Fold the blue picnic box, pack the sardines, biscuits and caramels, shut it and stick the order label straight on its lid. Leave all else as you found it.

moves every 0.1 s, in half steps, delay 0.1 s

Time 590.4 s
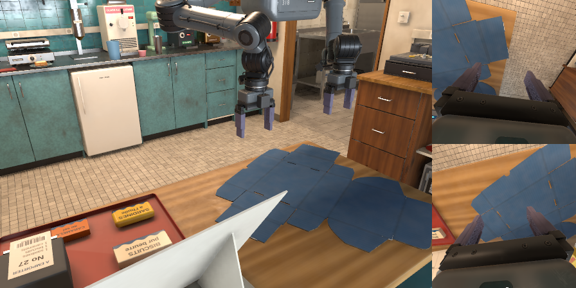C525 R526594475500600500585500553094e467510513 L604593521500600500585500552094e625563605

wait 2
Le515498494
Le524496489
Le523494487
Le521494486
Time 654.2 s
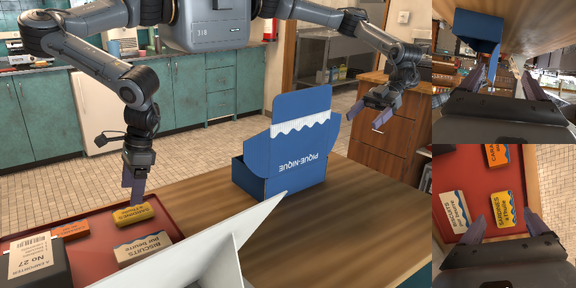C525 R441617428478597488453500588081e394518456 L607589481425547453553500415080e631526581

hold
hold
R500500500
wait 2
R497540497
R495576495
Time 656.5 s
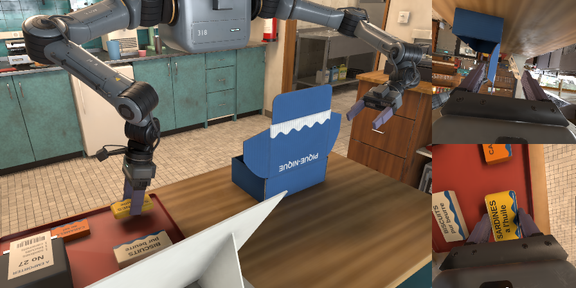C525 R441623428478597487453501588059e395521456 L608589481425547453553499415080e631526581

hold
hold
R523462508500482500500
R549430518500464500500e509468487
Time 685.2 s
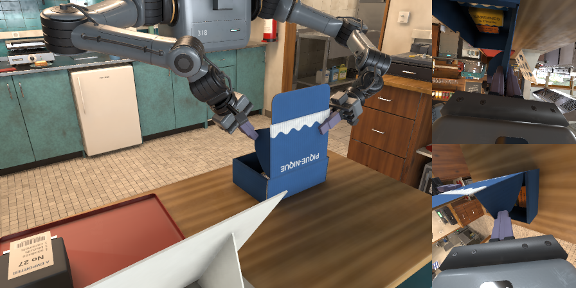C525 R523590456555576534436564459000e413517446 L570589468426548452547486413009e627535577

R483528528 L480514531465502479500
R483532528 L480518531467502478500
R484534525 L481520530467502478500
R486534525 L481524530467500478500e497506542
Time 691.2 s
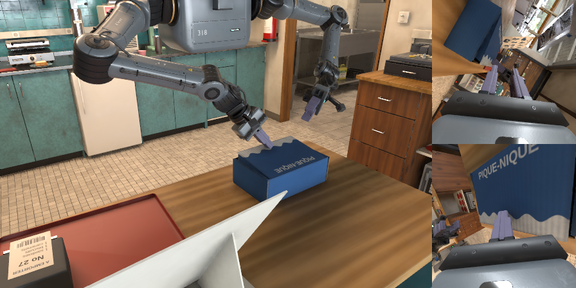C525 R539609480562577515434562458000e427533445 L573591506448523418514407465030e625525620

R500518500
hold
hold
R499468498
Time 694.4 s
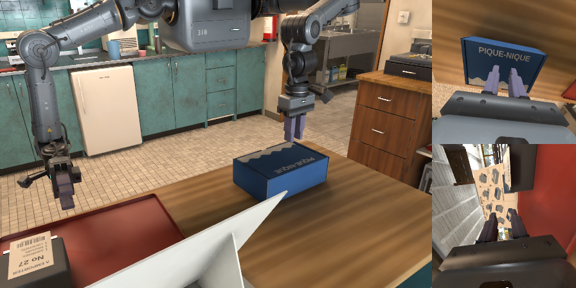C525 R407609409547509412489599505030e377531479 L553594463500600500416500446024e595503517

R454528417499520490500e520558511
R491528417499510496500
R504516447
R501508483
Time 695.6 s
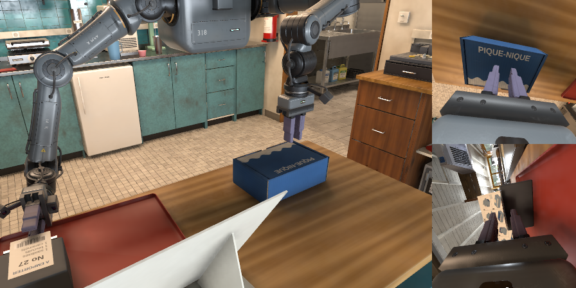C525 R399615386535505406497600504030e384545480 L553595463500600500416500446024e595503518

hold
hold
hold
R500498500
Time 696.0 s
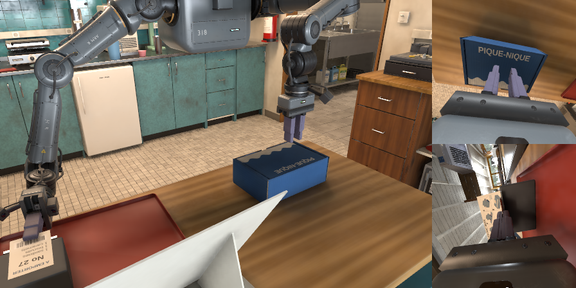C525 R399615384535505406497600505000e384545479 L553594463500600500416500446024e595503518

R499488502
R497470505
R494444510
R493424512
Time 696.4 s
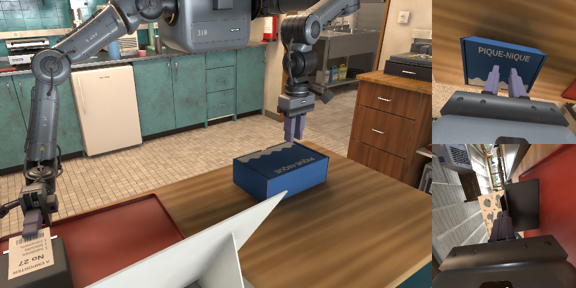C525 R399610385535506406497600505000e380537478 L553594463500600500416500446024e595503518

R495444505
R499482502
hold
hold
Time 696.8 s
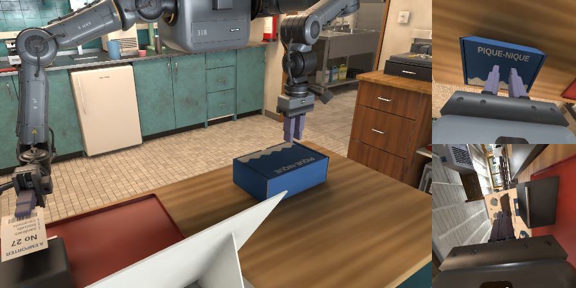C525 R398601386535506406497600505000e377529478 L552595462500600500416500446024e595503517

R538498523
R578498549e498492499 L500502500e498488499
R591500559e498488499 Le495482497
R591498558502498501500
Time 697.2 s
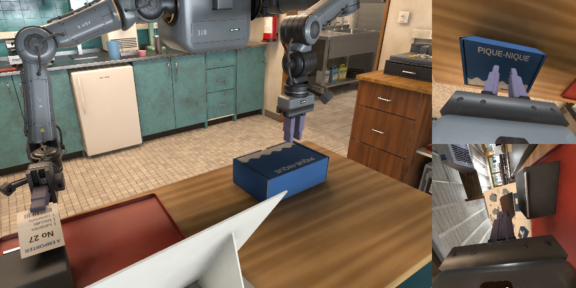C525 R406601392535506406497600505000e376528478 L552595463500600500416500446024e595502517

R591498558 L498502499e498490499
R591498558 Le498484499
R591500558500498500500 L501502502
R591500558502496499500 L501502502e496486499
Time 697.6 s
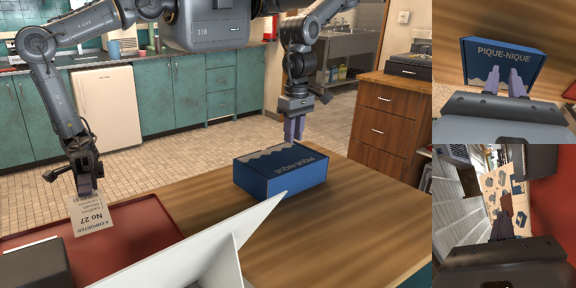C525 R429601406535507407496600506000e377530478 L553595462500600500416500446024e594499517

R591500558 L500504500
R591498558500498500500e506548521
R591498559501498502500e504556536
R590500560e508564543 L501502502
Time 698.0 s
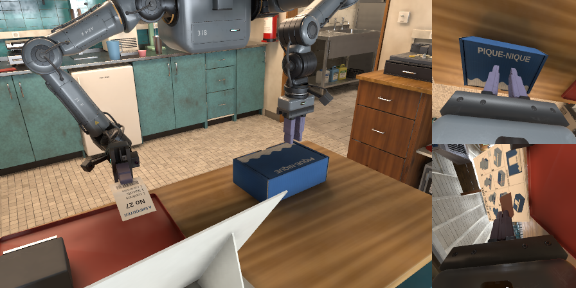C525 R447600417537508407496600507000e378537480 L553596462500600500416500446024e593497517

R591498558500498500500e514570550
R591500558e518574557 L500502500
R590500560502498499500e524578570 L500502500
R591498559e530578579 L500502500
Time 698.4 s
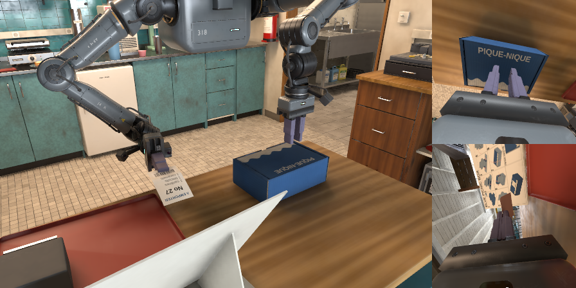C525 R469600432537509408495600508000e383557495 L553596463500600500416500446024e593498517

R589498558501498502500e543574571 L500502500
R591500558501496502500e552570573
R591498558e558566567 L500502500
R590498560502498499500e567560554 L500502500
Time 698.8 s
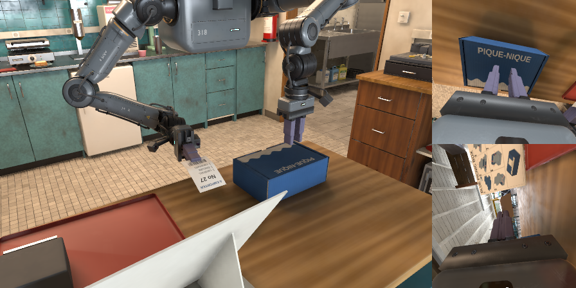C525 R489600445539511408494599509000e394573511 L553596463500600500416500446024e593498517

R591498558e575552543 L500502500
R591500558501498502500
R591498559e579540559 L500502500
R590500560502498499500e578534572 L500504500
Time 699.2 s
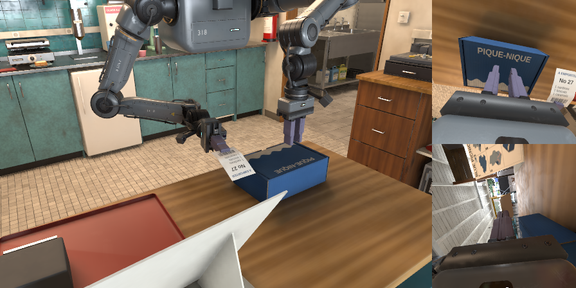C525 R507600456539511409493599510000e407581519 L553597463500600500416500446024e593498517

R589500558502498499500
R591498558502498501500 L500502500
R591496558
R586502555502498499500
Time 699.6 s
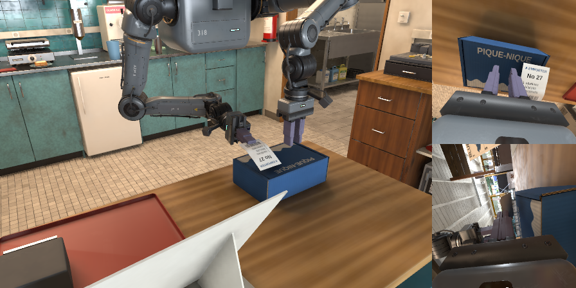C525 R527599469540513409493599511000e426587533 L553597463500600500416500446024e593498517

R568522541e561498545 L500502500
R544538525500498500500e540496541 L500506500
R519540515 L498526501
R502534508 L498546501
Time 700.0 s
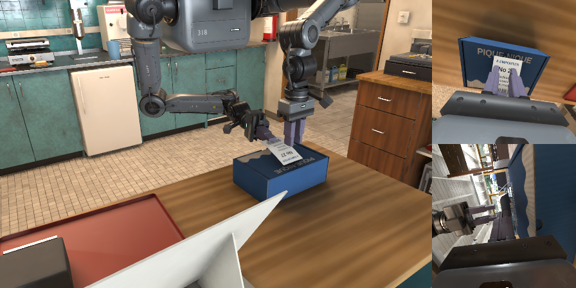C525 R542603478541513410493599511000e440588542 L553598463500600500416500446024e593499517

R497526505 L498554501
R497520503 L500552500
R499510502 L500540500
L500530500e498526501
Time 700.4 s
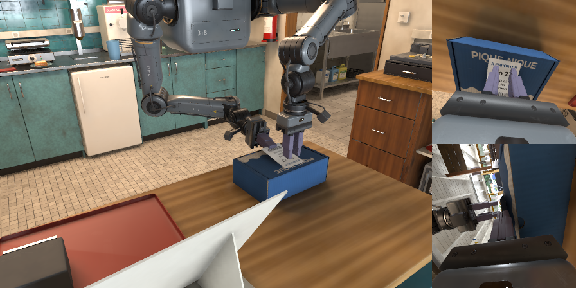C525 R542609480541513410493599511000e441588543 L553609463500600500416500446024e591505515

L501522498e498522499
R500500500501500502514 L502518499e498514499
R500498500 Le500506500
R498496501500500500500
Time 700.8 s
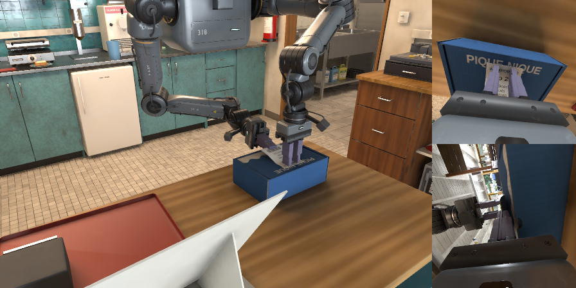C525 R542610480541514410492599512000e441587543 L553613463500600500416500446023e591509515

hold
hold
hold
hold
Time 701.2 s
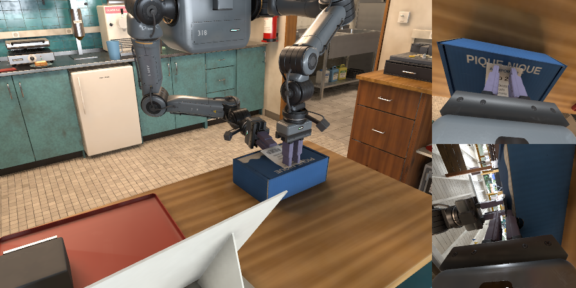C525 R542609480541514410492599512014e440588543 L553613463500600500416500446023e591510515

R500500500
hold
hold
R477498536
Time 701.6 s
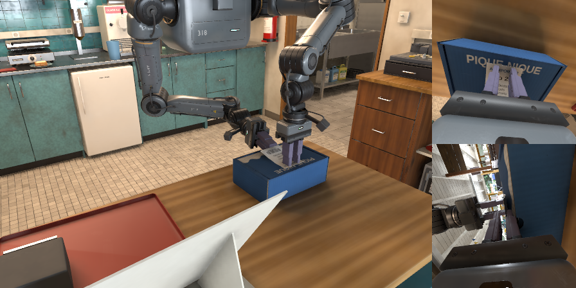C525 R542609480541514410492599512014e441588543 L553613463500600500416500446023e591510515

R452494565
R430490553
R417480515e419480514
R409474492e408474511 L498496507
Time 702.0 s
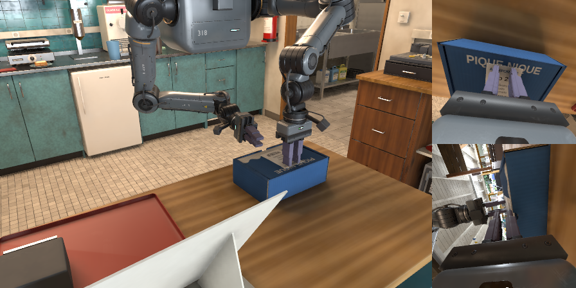C525 R530607489541514410492599512014e432586548 L553613462500600500416500446024e591510515

R406474485e406472497 L491484513
R408472482 L480484533
R415472480 L469496546
R447484490 L475516538
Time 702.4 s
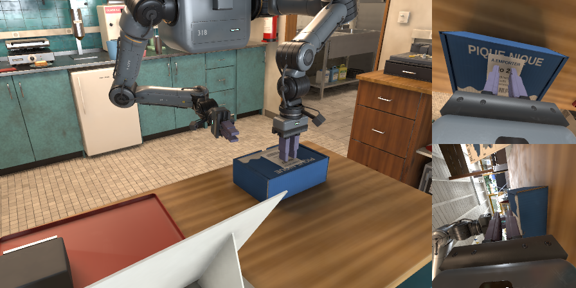C525 R510601486542514410492599512014e411580547 L550611467500600500416500446024e593508516

L490524517
R502500499 L498504509
L494484514
L478486531
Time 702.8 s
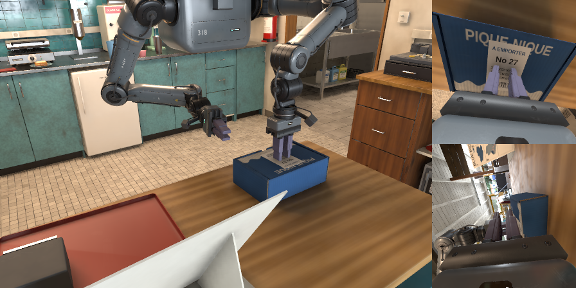C525 R506600485541514410492599512014e405577546 L547613472500600500416500446024e594510517

L469500546
L477516538
L492522515
L499514502
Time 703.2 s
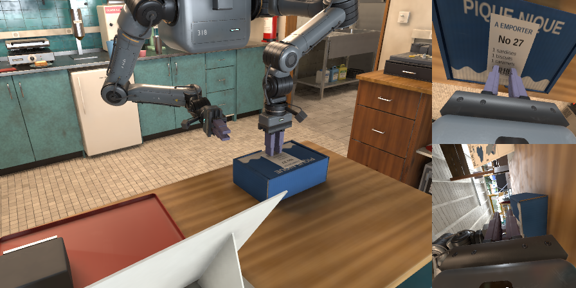C525 R506600485541514410492599512014e405577546 L542614479500600500416500446024e595510518

hold
hold
R500496500500500500540 L505462503
R500490500500500500540 L517420510500500500540
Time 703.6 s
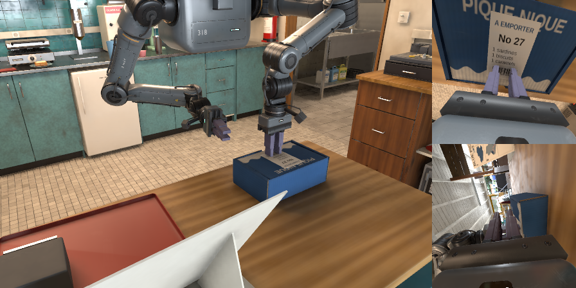C525 R506600485541514410492599512014e405577546 L542611480500600500416500446024e596509518

R502488499500500500540 L546418524500500500540
R500488500500500500540 L574444542502500499540e567450554
R501488502500500500536 L587460552502500499540
R500490500 L590464554500500500540
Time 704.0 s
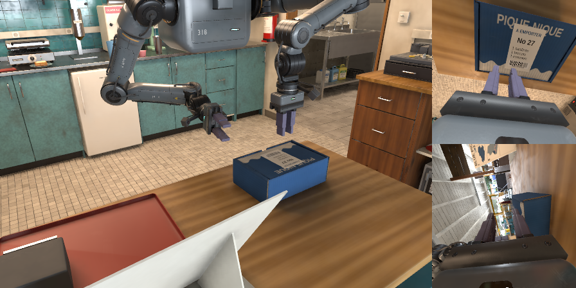C525 R506597485541514410492599512045e404576546 L554598486500600500416500446028e605501525

R500490500 L592468553500500500535e565460584
R500488500 L592468553e555450586
R500488500 L590468554e548458588
R500490500 L584470549
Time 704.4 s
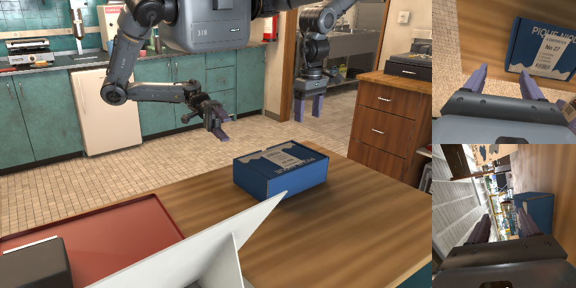C525 R506595485541514410492599512060e404577546 L574590498500600499416500446070e619492543

R500494500 L552482531
hold
hold
hold
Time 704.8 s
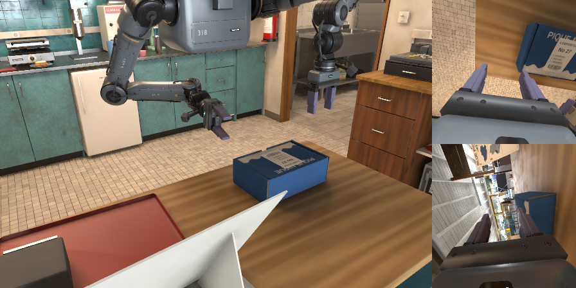C525 R506594485541514410492599512060e404577546 L583587504500600500416500446070e625489556

hold
hold
hold
hold
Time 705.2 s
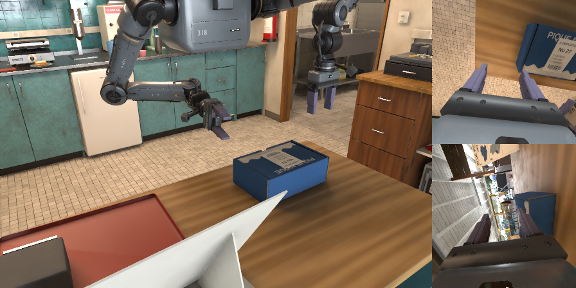C525 R506594485541514410492599512060e404577546 L583587503500600500416500446070e625489556

hold
hold
hold
hold
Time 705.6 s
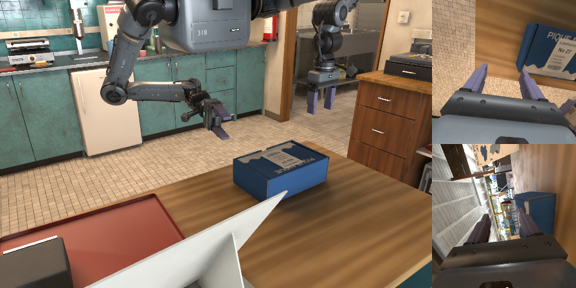C525 R506594485541514410492599512060e404577546 L583587503500600500416500446070e625489556

hold
hold
hold
hold
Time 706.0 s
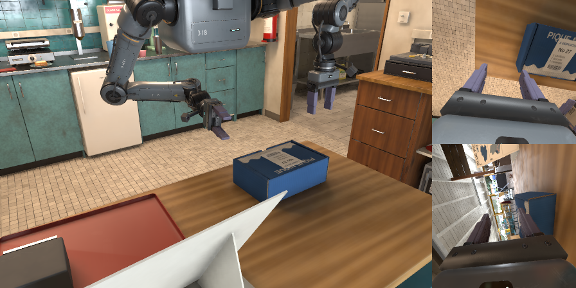C525 R506594485541514410492599512060e404577546 L583587503500600500416500446070e625489556

done
